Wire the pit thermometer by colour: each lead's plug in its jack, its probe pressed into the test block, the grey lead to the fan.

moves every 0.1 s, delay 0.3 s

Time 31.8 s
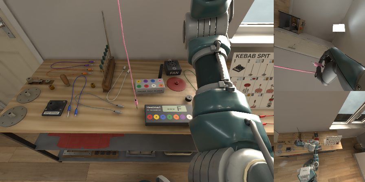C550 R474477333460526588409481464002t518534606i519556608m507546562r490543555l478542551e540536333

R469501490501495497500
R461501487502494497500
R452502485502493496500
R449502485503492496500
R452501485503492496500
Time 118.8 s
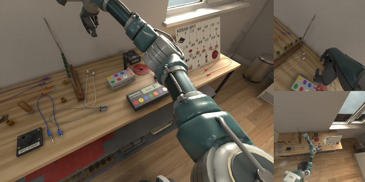C550 R442569396502600498441503581015t517526607i517568608m506543574r490540566l479539559e519558335

B529569500
B528568500
B528566500
B526562500
B524557499
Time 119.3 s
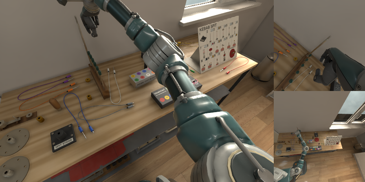C550 R443569396502600498441503581015t517526607i517568608m506543574r490540566l479539559e520558335

B521551499
B519544499
B516537500
B512528500
B508519500
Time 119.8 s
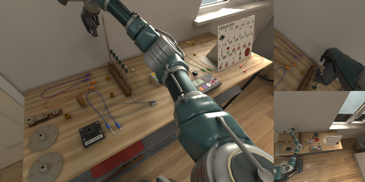C550 R443569396502600498441503581015t517526607i517568608m506543574r490540566l479539559e520558335

B504510500
hold
hold
hold
hold
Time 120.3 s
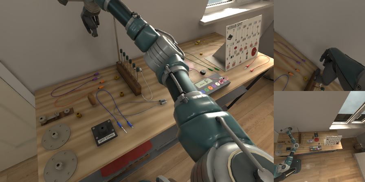C550 R444569396502600498441503581015t517526607i517568608m506543574r490540566l479539559e518558334

hold
R499504495501500501500
R500509492502500502500
R500516493
R500522495
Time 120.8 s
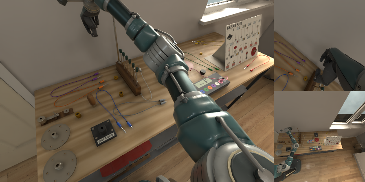C550 R443570396502600499441502581015t517526607i517568608m506543574r490540566l479539559e517558334

R499531497
R500538498
R500546499
R500552499
R500555498
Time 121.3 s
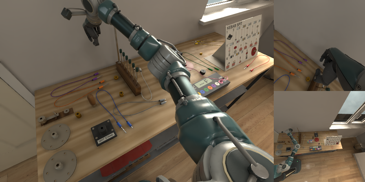C550 R443580395500600500441500581015t517526607i517568608m506543574r490540566l479539559e521565334

R500556498
R500556498e507524493
R500556499
R501553499
R500550498
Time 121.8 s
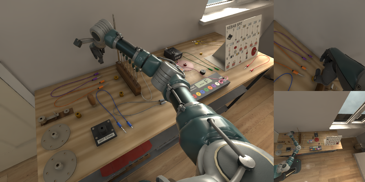C550 R443607394500600500441500581015t517526607i517568608m506543574r490540566l479539559e524579331

R500542498501500500500
R500536499
R500528499
R500521499
R500513498
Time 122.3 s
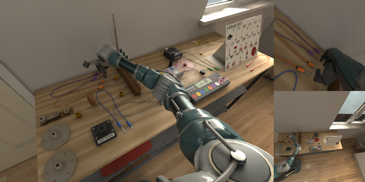C550 R443632395500600500441500581015t517526607i517568608m506543574r490540566l479539559e526590328

R500507498
R500503499
hold
hold
hold
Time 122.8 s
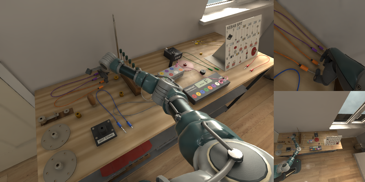C550 R443641395500600500441500581015t517526607i517568608m506543574r490540566l479539559e525594326

hold
hold
R501499498
hold
hold
R500499499
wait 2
R496500500500502500500
R492502502500504500500
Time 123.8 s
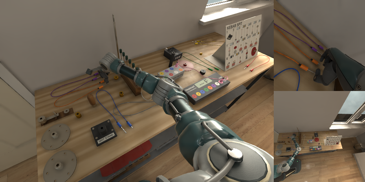C550 R443641395500600500441500581015t517526607i517568608m506543574r490540566l479539559e525594326

R488506503500505500500
R488509503500505500500
R492508501501504500500
R496506500501502500500
hold
hold
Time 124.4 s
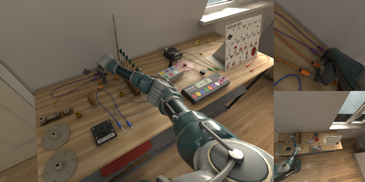C550 R439643396500600499446500584015t517526607i517568608m506543574r490540566l479539559e520594325

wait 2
R500501499
R500503499
R500504498
R500505498
R500505498
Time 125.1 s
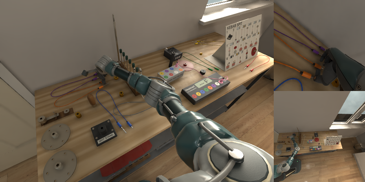C550 R438645397500600500448500585015t517526607i517568608m506543574r490540566l479539559e518594325

R500506499500501500500
R500505499
R500506498
R500505498
R501499499
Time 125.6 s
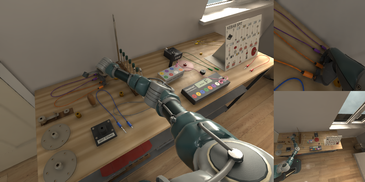C550 R438648397500600500448500586015t517526607i517568608m506543574r490540566l479539559e517595324

R501499499
hold
hold
hold
hold
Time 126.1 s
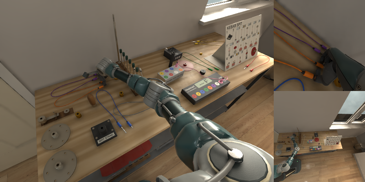C550 R439649397500600500449500586015t517526606i517568608m506543574r490540566l479539559e517595324

hold
R500500498
hold
hold
R500500499
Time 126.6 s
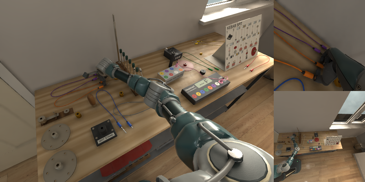C550 R439649397500600500449500586015t517526606i517568608m506543574r490540566l479539559e517596324

Rt501501500
hold
hold
Ri500499500
Rt501505500i501495500
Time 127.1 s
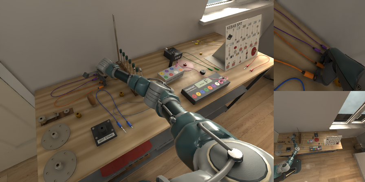C550 R439649397500600500449500586015t517526606i517568608m506543574r490540566l479539559e517596324

Rt500504500
Rt500504500i500494500
Rt500502500i500495500
Ri500495500
Rt500502500i501494500
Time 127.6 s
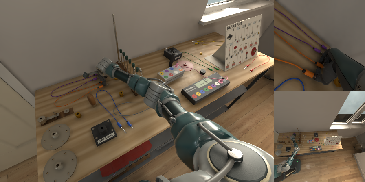C550 R439649397500600500449500586010t518529606i518565608m506543574r490540566l479539559e517596324

Rt500503500i501494500
Rt500504500i501494500
Rt500500499i500499499
Rt501505497i501494496m500500498r500500499l500500499
Rt501511494i502489492m500500497r500500497l500500497
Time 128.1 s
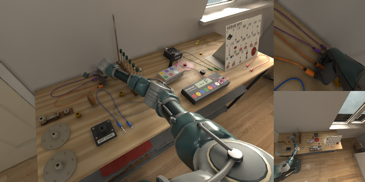C550 R439649397500600500449500586003t517532607i519557609m506543574r490540566l479539559e517596324

R500500499t502515492i503486490m500500497l501500497
Ri503486491m500500497r500500497
R500500498t501514493i503485491m500500497r500500497l501501498
R500500498m500500497l501501498
R500501499m500500497r500500497l500500498
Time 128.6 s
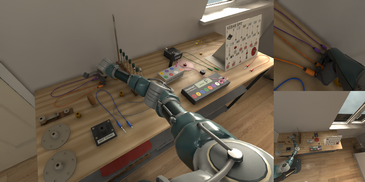C550 R439649397500600500449500586001t518534605i519556608m506544572r490540563l479539557e517596324

R500501499m500500497r500501497l500500498
hold
Ri503485490m500500497r500501497l500501498
hold
hold
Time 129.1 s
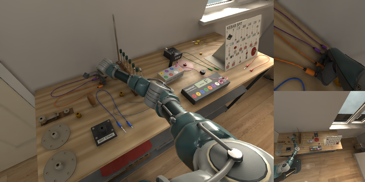C550 R439649397500600500449500586000t518535605i519556608m506544567r490540559l479540554e517596324

Rt502514493m500501498r500501499l500501499
hold
R500499499
R500496499r500501499
R500491498
R500484498501500500500
R501477497503499500500
R501470497504499500500
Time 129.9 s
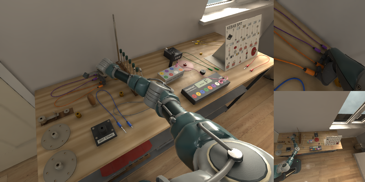C550 R439649397500600500449500586000t518535605i519556608m506545563r490542556l478541551e517596324

R501462496505499500500
R502454496506500500500
R502447495507499501500
R503444495508499501500
R502451495508499500500e509485507
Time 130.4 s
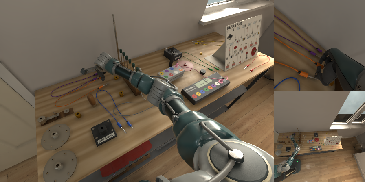C550 R439637396500600505448496585000t518535605i519556608m506545563r490542556l478541551e521594325

R501460496507500500500e506486506
R501467496505500500500
R502467496505500501500
R502466496505499500500
R502466496506499500500
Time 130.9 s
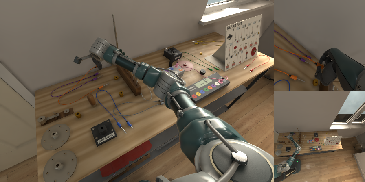C550 R440613395499598518447484583000t518535605i519556608m506545563r490542556l478541551e527587329

R501466496506500500500
R502467496506500501500
R502466496506500501500
R502466496506500501500
R501466496506500501500e501487504
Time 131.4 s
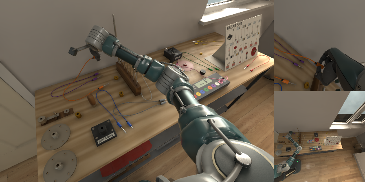C550 R442596394498596527447476581000t518535605i519556608m506545563r490542556l478541551e529583331

R501466496506500501500e502486504
R502466496506500501500
R502466497506500501500
R501466497506500501500
R501467496506501501500
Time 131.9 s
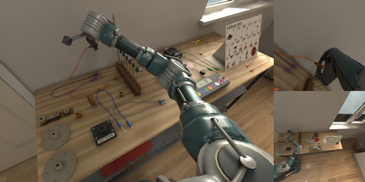C550 R443578393497592538447466578000t518535606i519556608m506545563r490542556l478541551e530575333

R501466496507501501500
R502466497507501501500
R502466497507500501500
R502467497507500502500t501513494i503484489r499501500
R501467497507501502500e500486502
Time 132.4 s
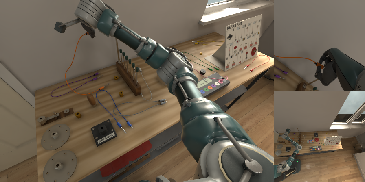C550 R443563392496588547449458575000t518535606i519556608m506545563r490542556l478541551e529571334

R501467497507501502500
R502466497508501502500
R502466497508501502500
R501466497507501502500
R501467497507501502500
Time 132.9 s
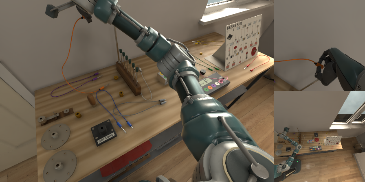C550 R445544392494581558451447569001t518535606i520556608m506545563r490543556l478541551e529563335

R501467497507501502500
R502467497508501503500
R501467497507501503500
R501468496507501502500
R501468496506501502500e497484500
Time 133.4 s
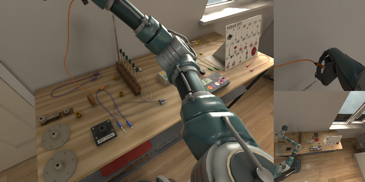C550 R445527392492573568454437562001t518535606i520556608m506545563r490543556l478541551e527557335

R502466496507501503500e499484499
R503458496509502504500e497481499
R504451496510502503500
R504444494510502504500
R504448493509501504500
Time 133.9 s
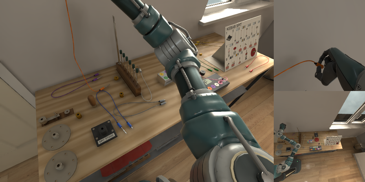C550 R446511391490564576458428555001t518535606i520556608m506545563r490543556l478541551e525550335

R504451493507501503500
R505453493506501502500
R505454491505501502500e494473493
R505456490505501502500
R506457489504501502500
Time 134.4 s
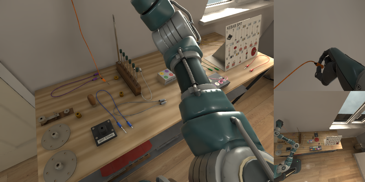C550 R449485389489552585464418545001t518535606i520556608m506545563r490543556l478541551e521538333

R505460490504501501500
R505464491503502501500
R504469492
R504474493502501501500
R503480493
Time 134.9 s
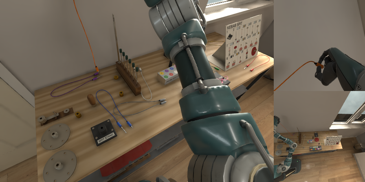C550 R451463386490545589467415540001t518535606i520556608m506545563r490543556l478541551e517525329

R502486495
R501490496
hold
hold
Rt503513494
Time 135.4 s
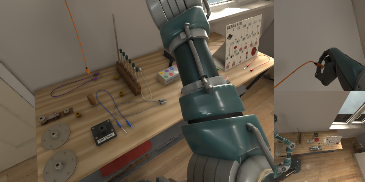C550 R453453384491544590468414539001t518535606i520556608m506545563r490543556l478541551e515519326

hold
hold
hold
R499499497
R498499497
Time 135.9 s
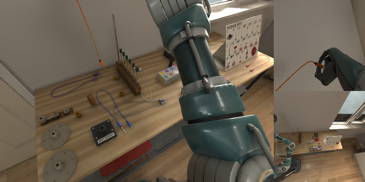C550 R453452383491543590468413539001t519534606i520555608m506545563r490543556l478541551e515518326

hold
R499500497
hold
hold
hold
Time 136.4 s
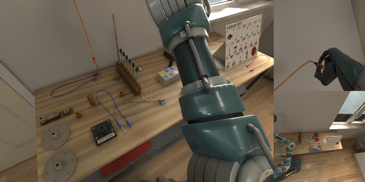C550 R453452383491544590468414539001t519534606i520555608m506545563r490543556l478541551e515518326

hold
hold
hold
hold
hold
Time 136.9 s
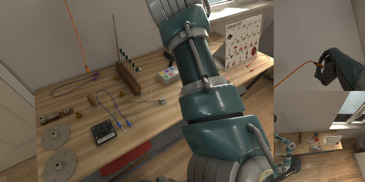C550 R453452383491543590468413539001t519534606i520555608m506545563r490543556l478541551e515518326

hold
hold
hold
hold
hold
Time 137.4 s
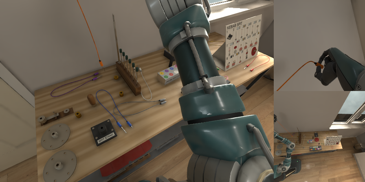C550 R453452383491544590468413539001t519534606i520555608m506545563r490543556l478541551e515518326

hold
hold
hold
hold
hold
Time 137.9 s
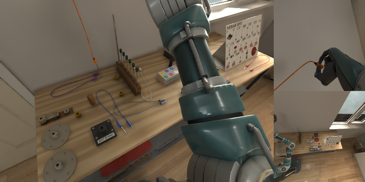C550 R453452383491544590468413539001t519534606i520555608m506545563r490543556l478541551e515518326

hold
hold
hold
hold
hold
